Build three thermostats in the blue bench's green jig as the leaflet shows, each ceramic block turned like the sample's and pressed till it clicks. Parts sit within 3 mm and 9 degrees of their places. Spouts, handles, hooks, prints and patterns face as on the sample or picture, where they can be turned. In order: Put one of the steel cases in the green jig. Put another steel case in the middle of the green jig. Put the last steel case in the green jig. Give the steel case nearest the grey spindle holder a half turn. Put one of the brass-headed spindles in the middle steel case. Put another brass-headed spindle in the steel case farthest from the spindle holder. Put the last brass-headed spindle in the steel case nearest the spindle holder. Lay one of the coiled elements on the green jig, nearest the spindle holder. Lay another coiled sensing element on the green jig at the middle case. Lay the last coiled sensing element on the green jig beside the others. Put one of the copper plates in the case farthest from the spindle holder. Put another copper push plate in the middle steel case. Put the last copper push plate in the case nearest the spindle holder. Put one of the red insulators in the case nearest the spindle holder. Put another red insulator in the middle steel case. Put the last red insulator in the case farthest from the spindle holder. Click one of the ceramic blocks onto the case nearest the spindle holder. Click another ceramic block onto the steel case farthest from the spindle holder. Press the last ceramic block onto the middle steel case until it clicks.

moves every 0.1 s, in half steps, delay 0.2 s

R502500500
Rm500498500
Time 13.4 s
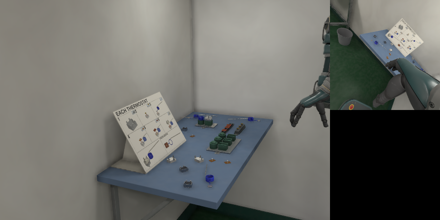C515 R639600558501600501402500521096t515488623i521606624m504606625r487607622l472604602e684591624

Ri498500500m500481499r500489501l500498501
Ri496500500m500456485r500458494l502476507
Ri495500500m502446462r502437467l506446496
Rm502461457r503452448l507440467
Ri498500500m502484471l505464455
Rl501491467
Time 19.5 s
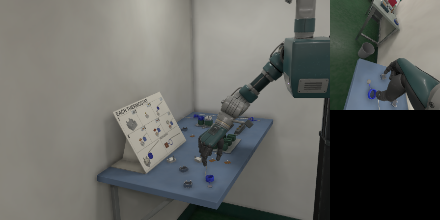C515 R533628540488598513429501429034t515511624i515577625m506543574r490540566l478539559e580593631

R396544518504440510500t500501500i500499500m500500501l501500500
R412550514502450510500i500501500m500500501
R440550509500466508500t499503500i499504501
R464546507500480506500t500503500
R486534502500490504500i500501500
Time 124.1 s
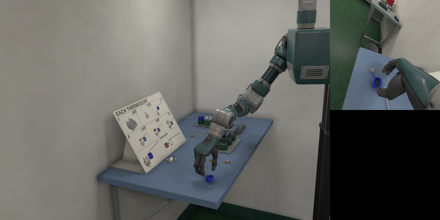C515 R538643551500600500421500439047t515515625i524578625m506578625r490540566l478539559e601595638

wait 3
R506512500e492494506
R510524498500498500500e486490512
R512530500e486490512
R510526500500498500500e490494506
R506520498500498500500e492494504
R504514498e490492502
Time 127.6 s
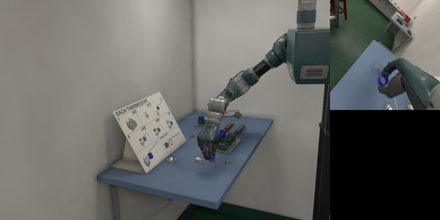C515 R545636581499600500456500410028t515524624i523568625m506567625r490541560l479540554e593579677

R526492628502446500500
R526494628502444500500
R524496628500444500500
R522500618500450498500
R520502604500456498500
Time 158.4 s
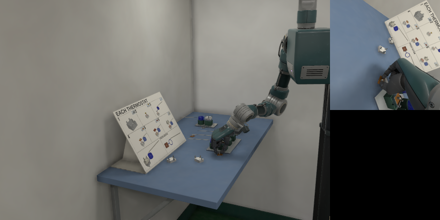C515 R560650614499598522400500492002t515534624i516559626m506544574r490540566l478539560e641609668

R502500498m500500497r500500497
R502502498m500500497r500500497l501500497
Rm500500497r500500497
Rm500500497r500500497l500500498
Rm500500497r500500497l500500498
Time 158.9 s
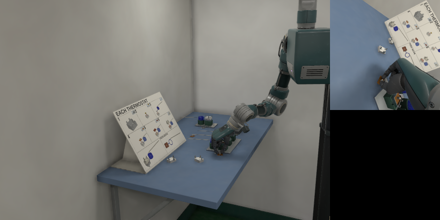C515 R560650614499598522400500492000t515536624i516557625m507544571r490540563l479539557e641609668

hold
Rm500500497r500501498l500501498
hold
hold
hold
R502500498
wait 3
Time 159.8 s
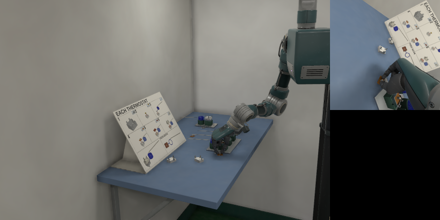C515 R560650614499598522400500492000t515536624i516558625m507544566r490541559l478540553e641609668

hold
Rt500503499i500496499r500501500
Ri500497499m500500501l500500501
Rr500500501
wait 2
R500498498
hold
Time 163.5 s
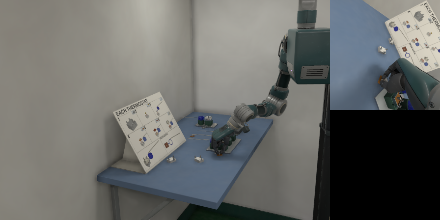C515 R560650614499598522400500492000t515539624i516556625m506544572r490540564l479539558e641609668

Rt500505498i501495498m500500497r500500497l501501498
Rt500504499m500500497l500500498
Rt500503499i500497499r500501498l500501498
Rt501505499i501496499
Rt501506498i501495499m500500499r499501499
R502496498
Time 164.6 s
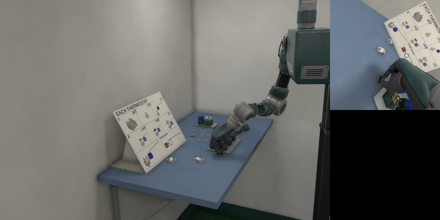C515 R560647614499598521400500492000t515539624i516556626m506544567r490541559l479541554e641609668

R537426567472536511500t501502499l501500502
R550442589464548517500t501505499i501496499m500500501
R556470597462552521500i501495499m500500499r500500499l500500499
R554494591466550523500t501506498i501494498m500501498r500501498l500501498
R541514571474540518500t500505498m500500497r500501497
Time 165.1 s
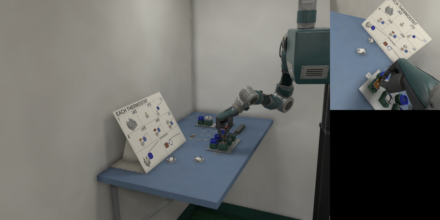C515 R568631631491600498404491526000t515539624i516556625m506543570r490541562l479540556e659606679

R529528547484526514500t500504499i500496499m500500498e576472523
R514530526492516510500t500503499i500497499r500499500e544482513
R506524510t501505499e522490506
R502514500t500504499m500500501r500500501e508498500
R500508498t500503499i500498499l501499501e502500500
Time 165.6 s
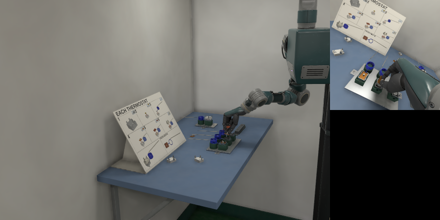C515 R575636643478597489413486548000t515538624i516556625m507544567r490541560l478541554e676601683

Rm500500502r500500501
Rt500502499
Rt501504499i501496499
Rt501506498i501494498m500500499r500500499
Ri501493498m500500498r500501498l500501499
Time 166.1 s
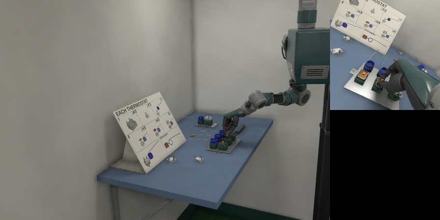C515 R575637643478597489413486548000t515538624i516556625m507544569r490541561l479540555e677601683

Rt500506498m500500497l500501498
Rr500501498
Ri501494498m500501498l500500498
Ri501495498
Rt501505499
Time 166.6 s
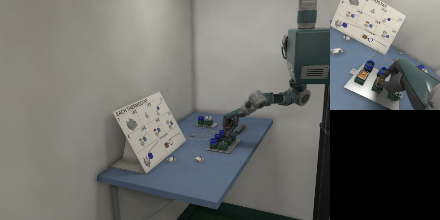C515 R575637643478597489413486548000t515539624i516555625m507544566r490542559l479541553e676601683

Rm500499500l500500501
hold
hold
R500506498504490498500
R498510498510482494500i500496499m500500501
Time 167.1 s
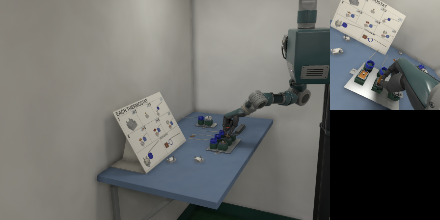C515 R575637643478597489413486548000t515539624i516555625m507544566r490542558l478541553e676601683

R498514500512482494500t500504499r500500501
R498512500508486496500
R500510498t500503499i501497499m500500501r500499501l501500501
Rt500502499i500498499m500500502r500499502
R504502498m500500503l501499502
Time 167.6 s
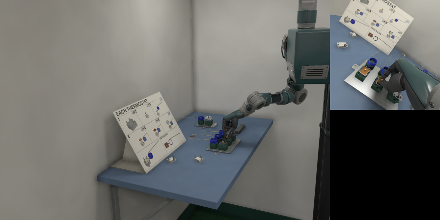C515 R574640643482598493408486536000t515538624i516555625m507544566r490542559l478541554e674600687

R506502500500500498500i500498500r500500502l500499502
R502504500498500486500t500505499i501496499
R494504500500498474500t500506498i501494498m500500499r500500499l500500499
R490502496507498472500m500500498l500501498
R492502494518500476500t500504499i500496499
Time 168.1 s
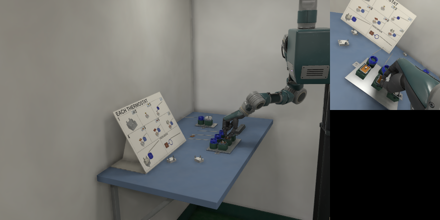C515 R575641643491599491407494536000t515539624i516555625m507544569r490541562l478540556e670600688

R498502492516500486500l501500500
Rt501504499
Rt501503499i501497499m500500501
Rt501502499r499500501l500500501
Ri500498499m500500502
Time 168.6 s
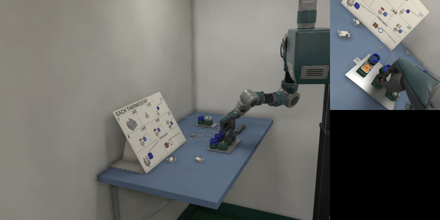C515 R574642643502600500406502535000t515539624i516556626m507544568r490541560l479540555e663603685

Rt500502500i500499500m500500502r500500502l500500502
hold
R500498498t500501500m500500499r500500499l500500499
Rt500499500i500500499
Rt500498500i500501500
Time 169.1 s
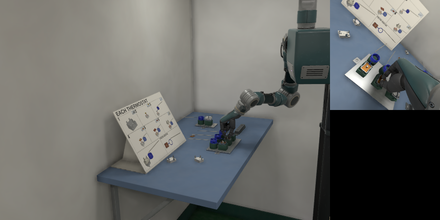C515 R574641643502600500406502535000t515538625i516556626m507544570r490541562l479540556e663603685

R502496498t500498500i500502500
R502490498t500497500i500503500
R500482500t501495500i500504500
R486470512502490502500t500496500m500500501r500500501l501500501
R470462527502478502500i499502500m500500502r500500502l500500502
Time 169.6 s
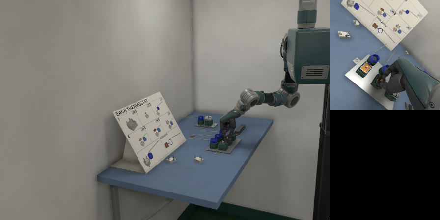C515 R574640643502600500406502535001t515535625i516558625m507544569r490541561l478540555e663603685

R447462551500458500500i499501500r500499503
R427470571500444500500m499500502r500499503l500500502
R412482588500434500500i500501500m499500502r500500502
R408492592500430500500m500500502r500500502l500500502
R406500596500428502500m500500502
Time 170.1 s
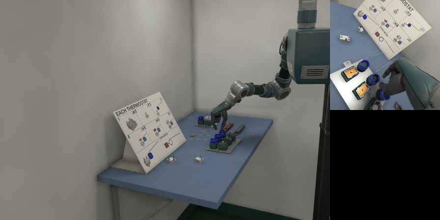C515 R560633657502600501400502498005t515532625i516562626m506544572r490540565l478540558e653591703

R408508594500430502500m500500502l501500501e431424553
R414520590500438502500l501499501e427448527
R425528577498448502500
R447534555498462504500
R467534533500474504500
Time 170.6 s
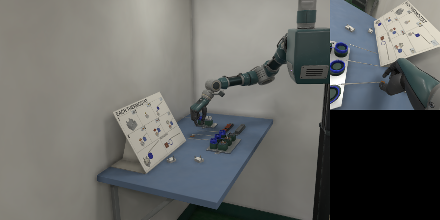C515 R540636677501600501414502448006t515532625i516562626m506544574r490540566l479539560e639577714

R484528514502486502500
R494518504
R500508500
R502504498
R502500498500500500500
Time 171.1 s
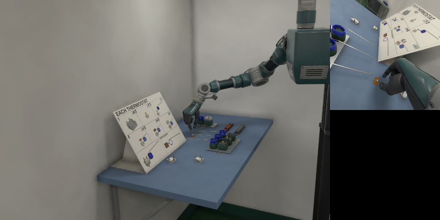C515 R533642683500600500424500435006t515532625i516562626m506544574r490540566l479539560e630578710

hold
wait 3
Re500508492
Re504522482
Re505536472
R502500498e503540466
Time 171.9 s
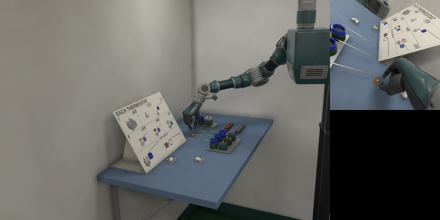C515 R533643683500600500424500435006t515532625i516562626m506544574r490540566l479539560e630578710

Re501540464
R500498500e499538462
Re499534466
hold
hold
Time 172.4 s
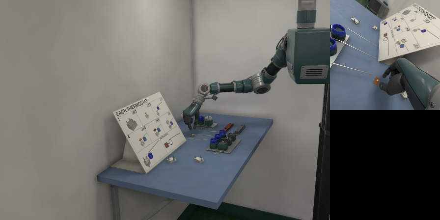C515 R533643683500600499424500435006t515532625i516562626m506544574r490540566l479539560e631589700

hold
R500514494502498502500t500502500i500499500
R500530490t501506498i501494498m500500499r500500499l500500499
R500538488502498500500t500502500i500498500m500499500r500501500l501500500
R500534492t500503499i500498499m500499500l501500500
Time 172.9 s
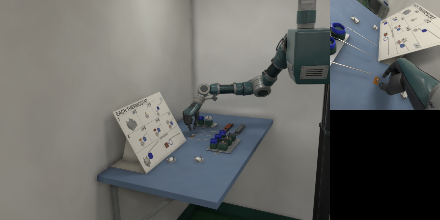C515 R533646683500600500424500434002t515534624i516560625m506544574r490540566l479539559e631591699

R500526496500498500500t500505499i500496499m500500497r500501498l500500498
R502518498t500499501i500500501m500501500r500500501l499500500
R500508498t501500500i500500501r500499500
R502504498t500497501i500502501m500500502r500500501l500500501
hold
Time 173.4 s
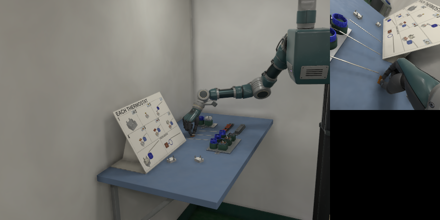C515 R533652682500600500425500433000t515537624i516558625m506544573r490540566l478539559e630592697

Ri499502500
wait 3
R502498498t500502500i500499501
R502496496t500506498i500497499m500500499r500500499
Rt500509498i501494498m500500497r500500497l501500497
Rt500508498i501494498m500500497
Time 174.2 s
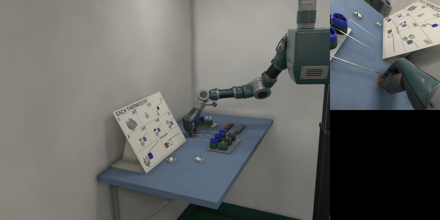C515 R533652682500600500425500433000t515536625i516557626m506544574r490541566l478539559e630592696

Rm500500497r500500497
Rt501505498m500500497r500500497l500500498
Rm500500497l500500498
Rm500500497r500500497l500501498
hold
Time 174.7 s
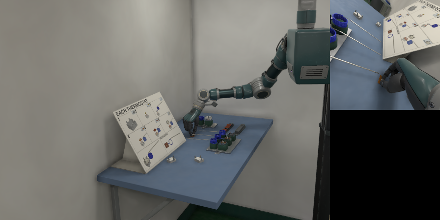C515 R533652682500600500425500433000t515539624i516556625m506544570r490540561l479539556e630592696

Rm500500497r500501498l500501498
hold
R502496498
R502490498m500501499r499501499l500501499
R504474498
R508454494500504500500
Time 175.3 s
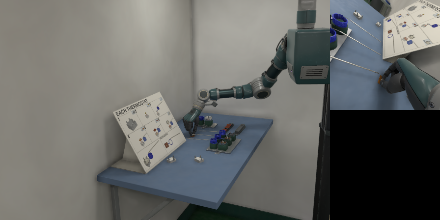C515 R533651682500600500425500433000t515539624i516556625m507544565r490541558l478541553e630592697

R522432486498514500500
R544418475494528500500
R569416465490544500500e588504518
R591428454486558502500e614514504
R605448446484568504500e628524482
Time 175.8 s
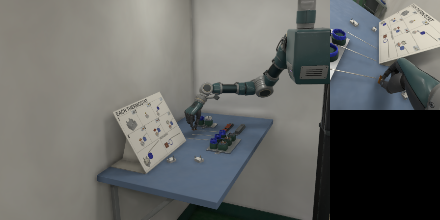C515 R536639680500600499419499441000t515539624i516556625m507545565r490542558l478541552e637591701

R611466442482574506500e635534451
R611484442482576506500e638546413
R611500442484576508500e642548371
R605516448486572510500
R595528454488566510500
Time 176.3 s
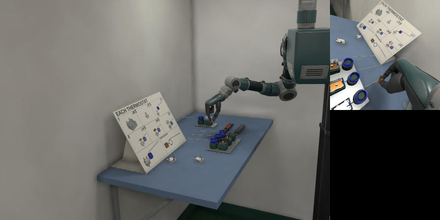C515 R561627668492599488400491496000t515539624i516556625m507545565r490542558l478541552e668598693

R575540467492552508500
R550546477496534504500e568488395
R524542488500518502500e535488457
R508532496e514492500
R500520498e504496512
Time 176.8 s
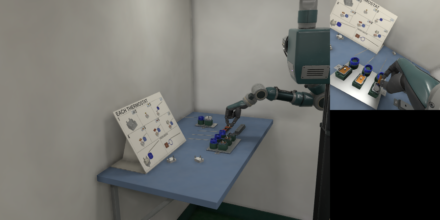C515 R582633658478597488412486545000t515539624i516556625m507545565r490542558l478541552e696601656

Re500498508
hold
R500500496
hold
hold
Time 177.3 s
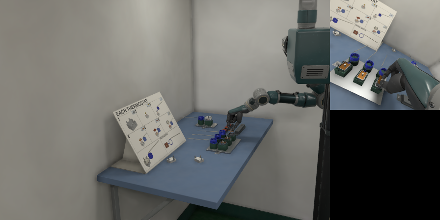C515 R583638658478597489413485548000t515539624i516556625m507545565r490542558l478541552e698600657

hold
hold
hold
hold
R498500500
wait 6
R500508498500504498500
R500514498498506496500
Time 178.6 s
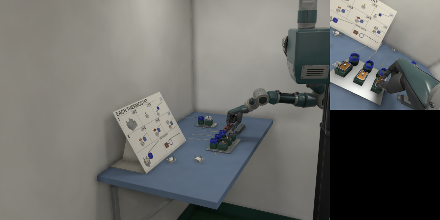C515 R583638658478597489413485547000t515539624i516556625m507545565r490542558l478541552e698600657

R500516496498508496500e494506496
R500512498e496502508
R502510498500502498500e498500510
hold
R502504498
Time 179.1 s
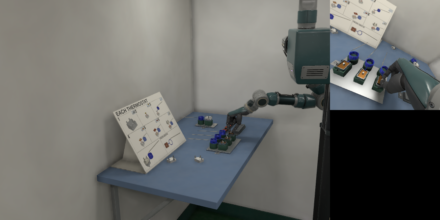C515 R583641658479597489415488551000t515539624i516556625m507545565r490542558l478541552e697601656

R504502500500500498500
R500504502498500486500
R494504502499498472500
R490504498507500470500
R492504494518500476500
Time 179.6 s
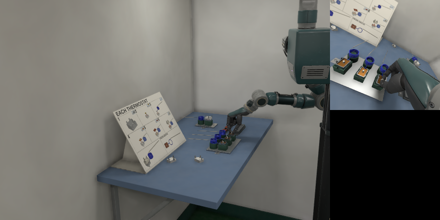C515 R584642658485598488414494551000t515539624i516556625m507545565r490542558l478541552e696601657

R496502492516500488500
Rt501503500i501497499m500499500l501500501
Rt501502500i500497499m500499501r500500501l501499501
Rm500499502r500500502l501499502
hold
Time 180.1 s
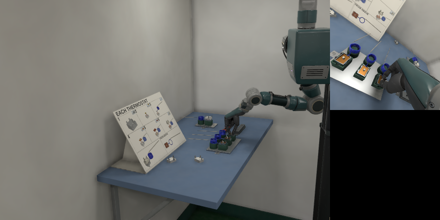C515 R583642658499600496414501551000t516539624i516556625m507545565r490542558l478541552e686606657

R500498498t500502500i500499500
Rt499500500i501500500m500500499r500500499l500501499
R500498498t500499500i500501500
R500498498t500498500i500501500
R500494498t500497500i499502500r500500499
